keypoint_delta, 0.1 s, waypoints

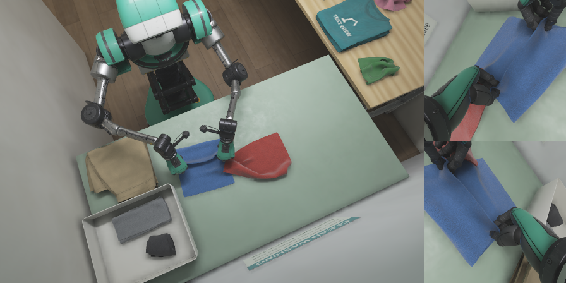R -174 1177 241, -13 98 18, 56 22 -80, 0, tips 19 46 122, 24 59 127, 4 51 124, -12 48 122, -27 51 109. L 22 1175 297, 1 98 21, 8 -21 97, 0, tips 17 -47 121, 24 -56 126, 4 -53 125, -13 -48 121, -28 -50 109. Base. Camera 1206, -2 96 29, 100 2 0

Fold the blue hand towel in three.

R499500502502501498502500498t499509494i497488495m501501499r499505500l500504500 L499500503500500498500500498t500493496i496509496m500501498r500495501l500494501 B499500500
